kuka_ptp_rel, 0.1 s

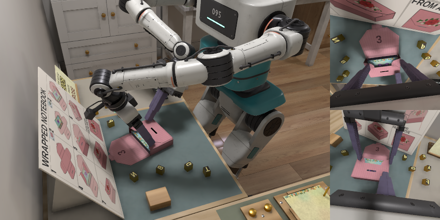R joints 96 3 -110 111 -126 79 -69, 440 52 48, 57 7 -82, 11 -99 0, 0. L joints 91 10 -108 48 120 -96 43, 500 105 46, -41 -5 -91, 13 -99 -1, 112. Torso joints 315. Base. Camera 787 789 721, -38 -69 -62, -88 48 0

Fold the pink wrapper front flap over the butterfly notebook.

R: PTP_REL {A1 0.12, A2 0.03, A3 0.09, A4 0.84, A5 0.00, A6 0.47, A7 0.63}
L: PTP_REL {A1 0.25, A2 0.85, A3 0.14, A4 2.32, A5 -0.04, A6 0.60, A7 1.33}
L: GRIP(112.1)
